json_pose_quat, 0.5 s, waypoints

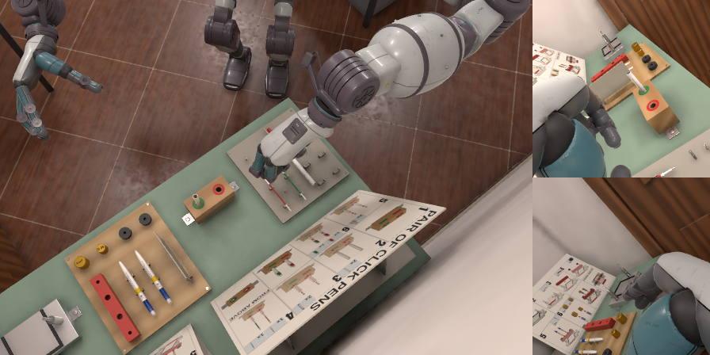R 761 -261 962, 53 81 -26, 84 -55 0, 119, tips 21 -14 152, 30 130 154, 6 130 155. L 799 195 923, 12 -2 -99, -73 67 -10, 12, tips 24 -36 133, 26 -81 135, 9 -54 93. Base. Camera 1156 226 1838, -34 -5 -94, -17 99 0
{"right": {"position": [0.761, -0.261, 0.962], "rotation": [0.288, -0.698, -0.380, -0.534], "gripper": 0.119, "thumb": [0.021, -0.014, 0.152], "index": [0.030, 0.130, 0.154], "middle": [0.006, 0.130, 0.155]}, "left": {"position": [0.799, 0.195, 0.923], "rotation": [0.048, -0.402, 0.914, -0.034], "gripper": 0.012, "thumb": [0.024, -0.036, 0.133], "index": [0.026, -0.081, 0.135], "middle": [0.009, -0.054, 0.093]}, "base": [0.000, 0.000, 0.000]}

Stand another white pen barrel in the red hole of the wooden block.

{"right": {"position": [0.761, -0.260, 0.962]}, "left": {"position": [0.772, 0.265, 0.833], "rotation": [-0.144, -0.419, 0.887, -0.133], "thumb": [0.024, -0.035, 0.133], "index": [0.026, -0.080, 0.135]}}
